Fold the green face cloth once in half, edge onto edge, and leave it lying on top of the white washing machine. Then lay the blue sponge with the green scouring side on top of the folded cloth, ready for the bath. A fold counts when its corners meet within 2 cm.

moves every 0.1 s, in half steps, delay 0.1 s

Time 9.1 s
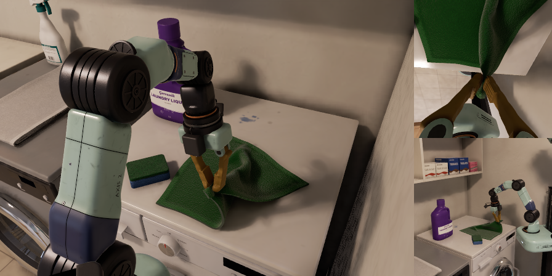C538 R496619364513597481581479446004e470544330

R467512514483522481500
R469514514485520479500
R471516512485520479500
R471516512485520479500
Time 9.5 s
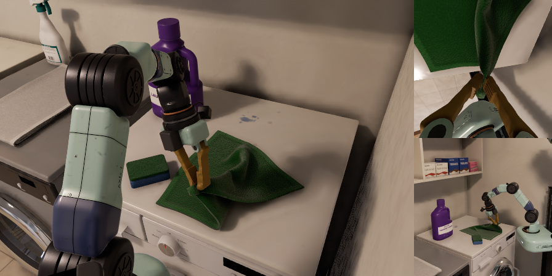C538 R489622367524590465566458438004e465550341

R471518512485520479500
R473522511485520477500
R473524511487518477500
R477524511489516477500
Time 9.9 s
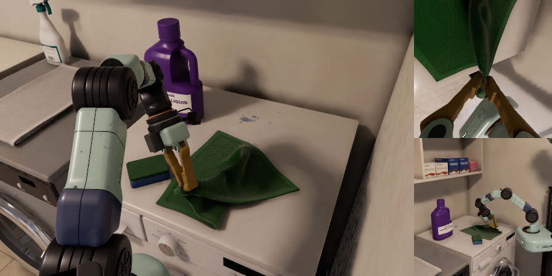C538 R483626369532582452551443436004e462557349

R486514507493510484500
hold
R500500498500502500500
hold
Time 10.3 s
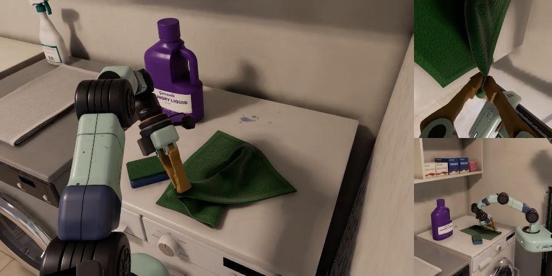C538 R481628371536577447542436436004e459565354

R500500500
hold
hold
R492516504498502500500
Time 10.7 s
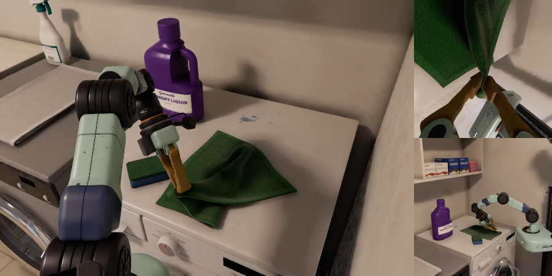C538 R481628371535577447542436435004e459565354

R482532509498504500500
R479538511500504500500
R481534513500504500500
R483530511500504502500
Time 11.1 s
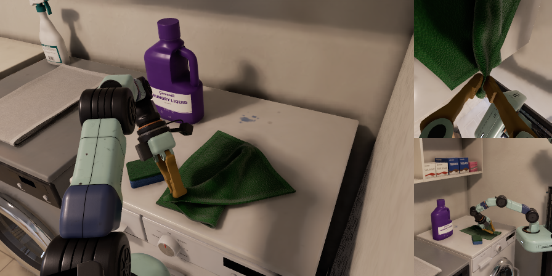C538 R478634372534576445540435435004e458570357

R486524507500504502514
R492514504
hold
hold
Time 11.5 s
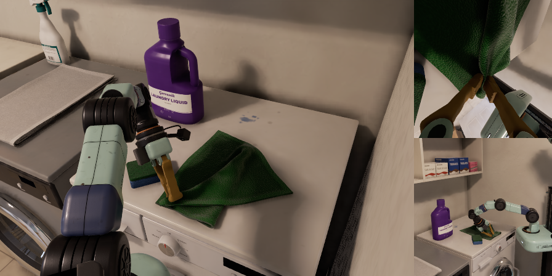C538 R475638374533576444539435435009e457575359

hold
hold
R500498502500500500504
R495486512
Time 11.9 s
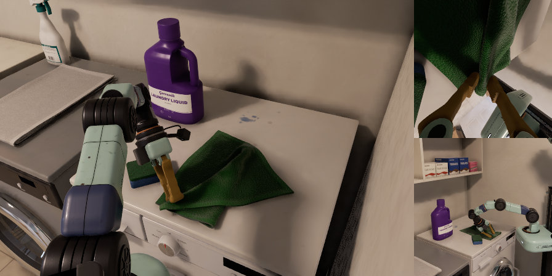C538 R475638374533576444539436434021e457575359

R489474523
R497460522504500502500
R515454519508498504506
R545456516514498507500
